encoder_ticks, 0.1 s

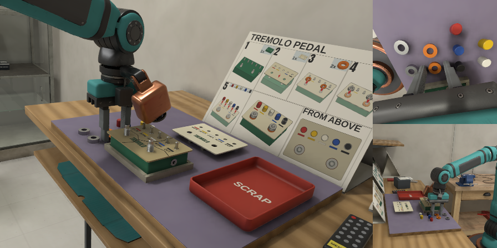R joints -26 1 107 0 72 108, 590 262 31, 0 0 -100, 99 15 0, 37. Camera 354 -377 312, 52 78 -34, 85 -52 11
1748,2055,3271,2048,2863,3275,37

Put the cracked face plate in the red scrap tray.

1751,2049,3252,2048,2889,3273,37
